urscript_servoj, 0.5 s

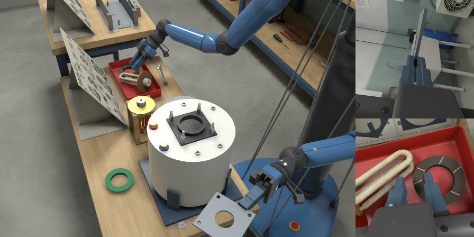R joints 67 24 66 39 -68 -65, 431 -697 767, 68 -11 -72, -16 -99 0, 30. L joints -12 -16 112 -78 -25 -14, 547 208 915, 98 21 0, 0 0 -100, 5. Torso joints 617. Base. Camera 955 526 1691, -38 -61 -69, -85 52 1
servoj([1.1611, 0.4173, 1.1575, 0.6803, -1.1939, -1.1369]) # right
rq_move(175) # right
servoj([-0.2157, -0.2798, 1.9485, -1.3533, -0.4398, -0.2429]) # left
rq_move(242) # left
set_torso([0.617])
set_base([0.000, 0.000, 0.0000])

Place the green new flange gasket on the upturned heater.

servoj([1.0262, 0.3282, 1.5408, 0.5812, -1.3943, -0.8995]) # right
rq_move(153) # right
servoj([-0.2156, -0.2806, 1.9474, -1.3823, -0.4367, -0.2147]) # left
rq_move(255) # left
set_base([0.000, 0.000, 0.0001])
